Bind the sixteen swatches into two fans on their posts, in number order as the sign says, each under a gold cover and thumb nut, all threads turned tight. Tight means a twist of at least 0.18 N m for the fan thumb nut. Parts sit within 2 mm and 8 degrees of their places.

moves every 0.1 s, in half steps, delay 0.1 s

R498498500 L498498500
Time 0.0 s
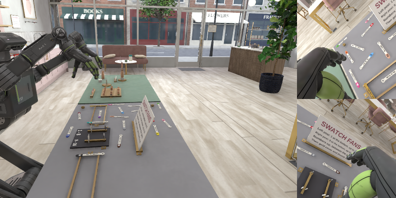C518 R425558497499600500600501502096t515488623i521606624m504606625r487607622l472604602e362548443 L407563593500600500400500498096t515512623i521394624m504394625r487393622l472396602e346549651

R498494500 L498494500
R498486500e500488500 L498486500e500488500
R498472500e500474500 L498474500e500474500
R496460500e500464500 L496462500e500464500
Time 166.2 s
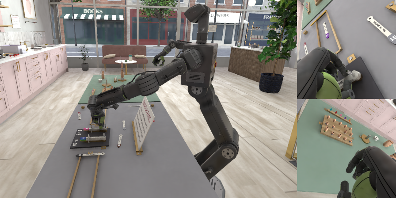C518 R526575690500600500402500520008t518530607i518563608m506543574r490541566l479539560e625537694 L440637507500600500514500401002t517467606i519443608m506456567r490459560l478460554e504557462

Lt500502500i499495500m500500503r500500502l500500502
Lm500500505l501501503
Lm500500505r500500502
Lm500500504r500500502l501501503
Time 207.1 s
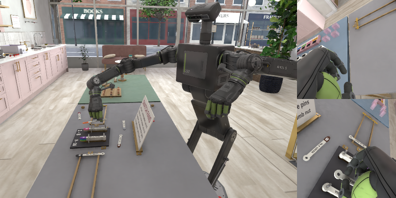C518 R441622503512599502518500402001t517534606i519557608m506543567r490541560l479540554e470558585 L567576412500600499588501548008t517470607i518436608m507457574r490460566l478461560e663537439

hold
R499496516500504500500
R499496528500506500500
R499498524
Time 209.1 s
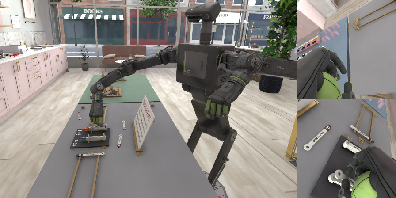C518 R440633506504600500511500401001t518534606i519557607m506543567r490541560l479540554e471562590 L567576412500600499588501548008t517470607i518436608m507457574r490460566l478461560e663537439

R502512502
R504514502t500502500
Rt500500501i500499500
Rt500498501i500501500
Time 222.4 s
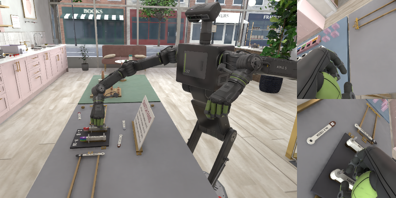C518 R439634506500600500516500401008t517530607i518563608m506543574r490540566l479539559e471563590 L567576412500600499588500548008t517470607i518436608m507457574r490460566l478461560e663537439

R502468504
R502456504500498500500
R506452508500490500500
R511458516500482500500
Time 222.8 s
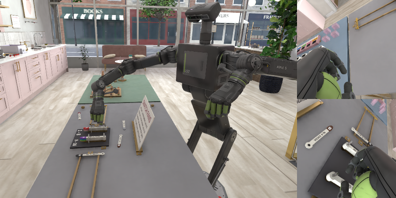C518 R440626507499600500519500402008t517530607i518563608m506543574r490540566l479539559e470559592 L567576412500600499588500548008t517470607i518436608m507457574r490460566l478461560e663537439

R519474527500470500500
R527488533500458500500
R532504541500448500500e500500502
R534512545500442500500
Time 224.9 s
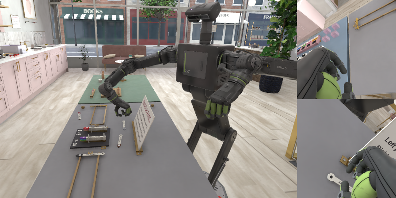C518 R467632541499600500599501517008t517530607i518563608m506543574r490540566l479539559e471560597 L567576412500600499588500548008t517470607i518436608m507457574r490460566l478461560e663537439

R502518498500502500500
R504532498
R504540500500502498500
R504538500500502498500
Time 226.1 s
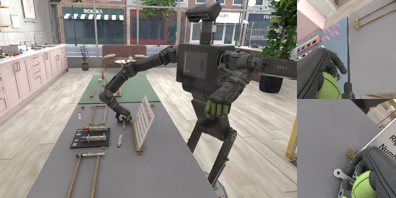C518 R467643541500600500599500515001t517535607i518558607m506543574r490540566l479539559e472566593 L567576412500600499588501548008t517470607i518436608m507457574r490460566l478461560e663537439

Rt500502500i500496501
Rt500499499i500499500r500501500
Rt500501498i500499498m500500498r500501498l500500498
Rm500500497r500500497
Rt500503499i500497499m500500497r500500497l500500497
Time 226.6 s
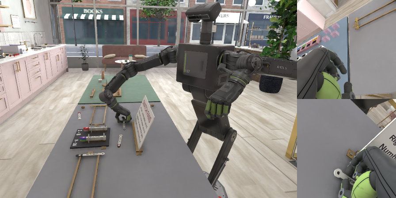C518 R467643540500600500599499515001t517534606i519558607m507543572r490540564l479540558e472566593 L567576412500600500588500548008t517470607i518436608m507457574r490460566l478461560e663537439

Rm500500497r500500497
Rm500500497r500500497l500500498
Rm500500497r500501498l500501498
R500498502r500501498
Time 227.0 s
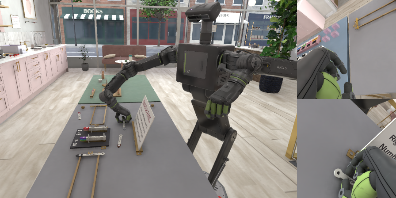C518 R467643540500600500599500515001t517534606i518557607m507544568r490540561l478540555e472566593 L567576412500600499588501548008t517470607i518436608m507457574r490460566l478461560e663537439

R500494502
R500484504
R500474504500502500500
R496462502500506500500
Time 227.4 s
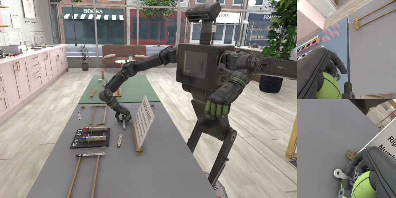C518 R467641541500600500599500515001t517534606i518557607m507543567r490541560l478541554e472565594 L566576412500600500588500548008t517470607i518436608m507457574r490460566l478461560e663537439

R490454502500514500500
R482450501500526500500e493474520
R476452501500538500500e495474526
R466456501498550500500e499478532
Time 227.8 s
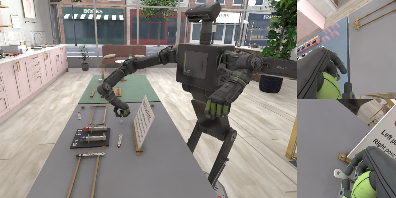C518 R463631540500600501600500497001t517534606i518557607m507543567r490541560l478541554e471560599 L567576412500600499588500548008t517470607i518436608m507457574r490460566l478461560e663537439

R460460503498558500500
R456460502500562500500
R460462501500560500500
R464466501500554500500
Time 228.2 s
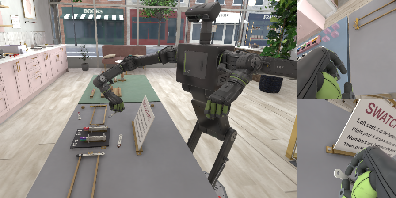C518 R455623540500600500589500454001t517534606i518557607m507543567r490541560l478541554e472556607 L566576412500600499588501548008t517470607i518436608m507457574r490460566l478461560e663537439

R470472501498546500500
R478478501498534500500
R486486501500522500500
hold
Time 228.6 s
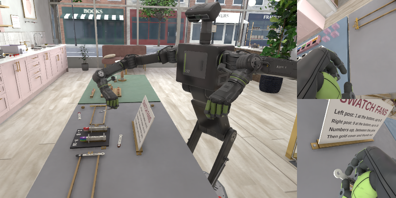C518 R449618540501600500574499432001t517534606i518557607m507543567r490541560l478541554e473554611 L567576413500600499588500548008t517470607i518436608m507457574r490460566l478461560e663537439

hold
hold
B502503505
B507510519
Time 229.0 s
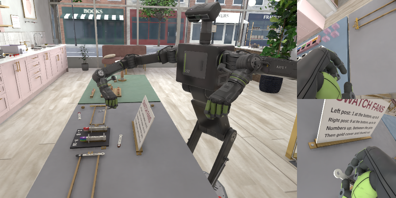C518 R449618540501600500573499432001t517534606i518557607m507543567r490541560l478541554e472554610 L567576412500600499588500548008t517470607i518436608m507457574r490460566l478461560e663537439

B513520537
B518529552
B521533558
B521533557
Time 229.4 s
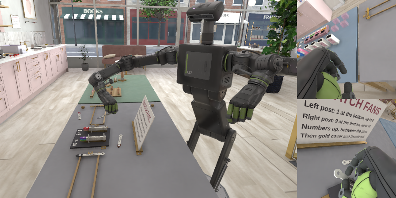C518 R454618507501600500582499443001t517534606i518557607m507543567r490541560l478541554e467554581 L589576397500600499580500560008t517470607i518436608m507457574r490460566l478461560e680537437

B517527548
B511518532
B504507513
R493498514498502500500
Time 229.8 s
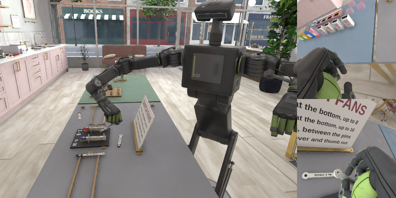C518 R462618483500600501588500452001t517534606i518557607m507543567r490541560l478541554e467554559 L607576387499600500574500567008t517470607i518436608m507457574r490460566l478461560e693537438

hold
hold
hold
hold
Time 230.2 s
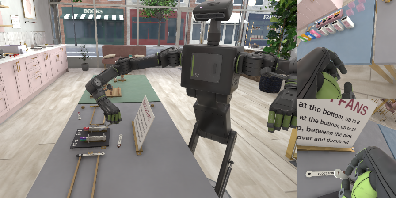C518 R460618485501600500587500451001t517534606i518557607m507543567r490541560l478541554e467554559 L605575389500600499574501567008t517470607i518436608m507457574r490460566l478461560e693537437

hold
Rt501502500
R502498506
hold
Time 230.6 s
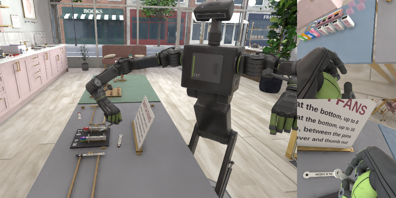C518 R461618485500600500587500451001t518534607i519557607m507543567r490541560l478541554e467554559 L606576389500600499574500567008t517470607i518436608m507457574r490460566l478461560e693537437

R498498500500502500500
R492498498500508500500t500503498
R486498495500516500500
R476498495500528500500
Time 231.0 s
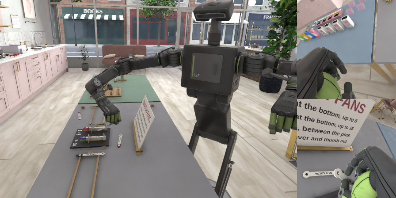C518 R459618484500600500584500445001t518534607i519557607m507543567r490541560l478541554e467554560 L605576389500600499574500567008t517470607i518436608m507457574r490460566l478461560e693537437

R466498493500540500500
R456498488502550498500
R450500486504558496500
R454506486504560494500
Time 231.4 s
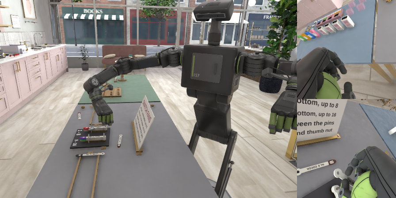C518 R450618481502600502560500420001t518534607i519557607m507543567r490541560l478541554e467554561 L605576389500600499574501567008t517470607i518436608m507457574r490460566l478461560e693537437

R460510489502560494500
R472516493502552494500e500498508
R482518497502544492500e500498506
R492518500500532492500
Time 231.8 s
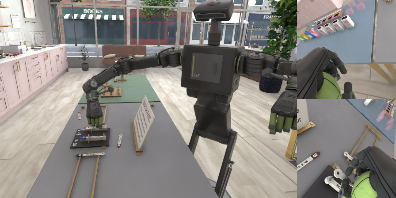C518 R444622479509600503524500403001t518534607i519557607m507543567r490541560l478541554e467554563 L605576389500600499574500567008t517470607i518436608m507457574r490460566l478461560e693537437

R498514502500520494500
hold
hold
R502498502
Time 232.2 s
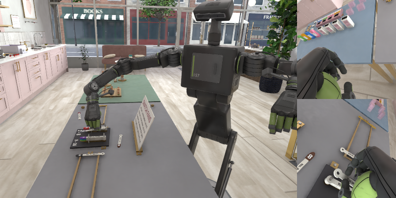C518 R444624479512599502516500401001t518534607i519557607m507543567r490541560l478541554e467555564 L605576389500600499574500567008t517470607i518436608m507457574r490460566l478461560e693537437

R502498502500500500500
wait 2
R500494500510494502500
R500488498518490503500
R502488496514494503500
